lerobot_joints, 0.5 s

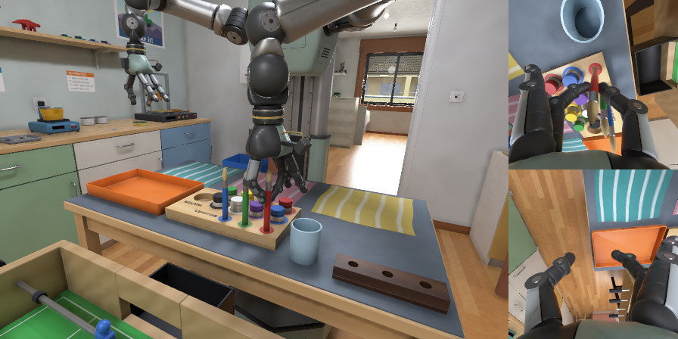R joints 124 56 -132 113 -71 12 44, 479 -339 270, 1 1 -100, -15 99 1, 56, tips 0 -38 145, 23 99 132, 0 36 147, -23 99 132. L joints 89 33 -115 77 -67 5 -60, 578 263 109, -5 2 -100, 96 -26 -5, 8, tips 0 15 144, 23 -84 143, 0 -11 146, -23 -81 144. Torso joints 846. Base. Camera 1013 542 318, -77 -56 -29, -59 80 2
{"right_j1.pos": 124.2, "right_j2.pos": 56.1, "right_j3.pos": -132.0, "right_j4.pos": 113.3, "right_j5.pos": -70.6, "right_j6.pos": 11.7, "right_j7.pos": 43.7, "right_grip.pos": 44, "right_thumb_x.pos": 0.0, "right_thumb_y.pos": -37.6, "right_thumb_z.pos": 145.0, "right_index_x.pos": 23.0, "right_index_y.pos": 99.4, "right_index_z.pos": 132.0, "right_middle_x.pos": 0.0, "right_middle_y.pos": 35.9, "right_middle_z.pos": 146.7, "right_ring_x.pos": -23.0, "right_ring_y.pos": 99.5, "right_ring_z.pos": 132.0, "left_j1.pos": 88.7, "left_j2.pos": 33.3, "left_j3.pos": -115.2, "left_j4.pos": 77.2, "left_j5.pos": -66.9, "left_j6.pos": 5.4, "left_j7.pos": -60.2, "left_grip.pos": 7, "left_thumb_x.pos": 0.0, "left_thumb_y.pos": 15.3, "left_thumb_z.pos": 144.2, "left_index_x.pos": 23.0, "left_index_y.pos": -83.9, "left_index_z.pos": 143.2, "left_middle_x.pos": 0.0, "left_middle_y.pos": -10.7, "left_middle_z.pos": 146.0, "left_ring_x.pos": -23.0, "left_ring_y.pos": -81.0, "left_ring_z.pos": 144.2, "t1.pos": 845.6, "forward.pos": 0.0, "left.pos": 0.0, "turn_left.pos": 0.0}

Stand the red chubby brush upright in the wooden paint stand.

{"right_j1.pos": 124.2, "right_j2.pos": 56.1, "right_j3.pos": -132.0, "right_j4.pos": 113.3, "right_j5.pos": -70.6, "right_j6.pos": 11.7, "right_j7.pos": 43.7, "right_grip.pos": 45, "right_thumb_x.pos": 0.0, "right_thumb_y.pos": -38.2, "right_thumb_z.pos": 145.1, "right_index_x.pos": 23.0, "right_index_y.pos": 103.3, "right_index_z.pos": 128.1, "right_middle_x.pos": 0.0, "right_middle_y.pos": 36.2, "right_middle_z.pos": 146.7, "right_ring_x.pos": -23.0, "right_ring_y.pos": 103.3, "right_ring_z.pos": 128.1, "left_j1.pos": 88.3, "left_j2.pos": 33.2, "left_j3.pos": -115.2, "left_j4.pos": 76.9, "left_j5.pos": -66.6, "left_j6.pos": 5.3, "left_j7.pos": -60.3, "left_grip.pos": 0, "left_thumb_x.pos": 0.0, "left_thumb_y.pos": 4.1, "left_thumb_z.pos": 139.7, "left_index_x.pos": 23.0, "left_index_y.pos": -88.8, "left_index_z.pos": 139.7, "left_middle_x.pos": 0.0, "left_middle_y.pos": 6.9, "left_middle_z.pos": 138.1, "left_ring_x.pos": -23.0, "left_ring_y.pos": -80.7, "left_ring_z.pos": 144.4, "t1.pos": 845.6, "forward.pos": -0.1, "left.pos": 0.0, "turn_left.pos": 0.0}
